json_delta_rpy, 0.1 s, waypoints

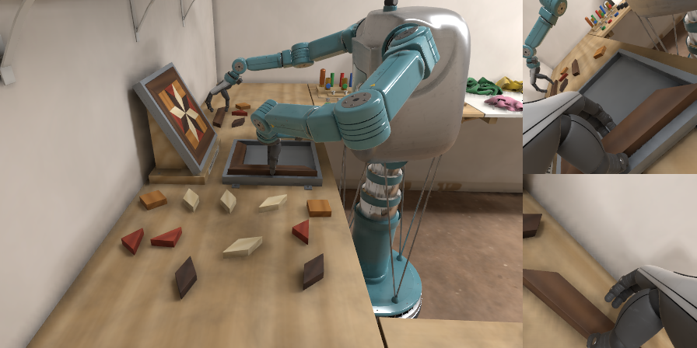R 670 -419 46, 0 0 -100, 100 5 0, 52, tips 15 13 124, 21 80 125, 4 81 125. L 404 180 48, 1 0 -100, 0 100 0, 34, tips 14 -23 124, 21 -71 125, 4 -72 125. Base. Camera 390 1122 519, 5 -88 -47, -100 -5 0

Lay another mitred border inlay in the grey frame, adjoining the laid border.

{"right": {"position": {"x": 0.7, "y": 0.5, "z": -1.4}, "thumb": {"thumb_x": 0.1, "thumb_y": -0.3, "thumb_z": 0.0}, "index": {"index_x": 0.0, "index_y": 0.2, "index_z": 0.0}, "middle": {"middle_x": 0.0, "middle_y": 0.1, "middle_z": 0.0}}, "left": {"position": {"x": -0.4, "y": 1.4, "z": -4.8}, "rotation": {"roll": 0.0, "pitch": 0.1, "yaw": 0.0}, "grip": 0.22, "thumb": {"thumb_x": 0.0, "thumb_y": -1.0, "thumb_z": 0.0}, "index": {"index_x": 0.0, "index_y": -1.0, "index_z": 0.0}, "middle": {"middle_x": 0.0, "middle_y": 0.0, "middle_z": 1.0}}, "base": {"forward": -0.5, "left": -0.2, "turn_left": 0.0}}
